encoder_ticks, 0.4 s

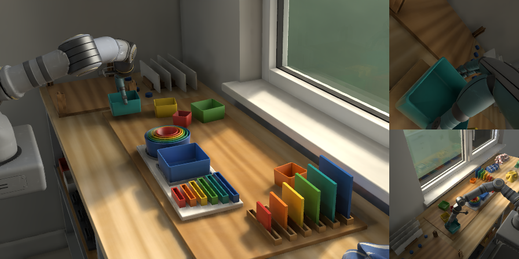R joints 17 71 72 85 -51 39 -33, 485 325 81, 6 2 -100, 10 99 3, 81, tips 13 -15 101, 18 92 103, 3 91 105. Torso joints 535. Base. Camera 123 -1283 651, 33 86 -39, 93 -37 -4
2241,2851,2872,3020,1470,2490,1676,81,13,-15,101,18,92,103,3,91,105,535,0,0,2048

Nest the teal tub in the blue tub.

2416,2669,2904,3182,1494,2435,1865,79,12,-2,104,18,80,107,3,83,107,536,0,0,2048
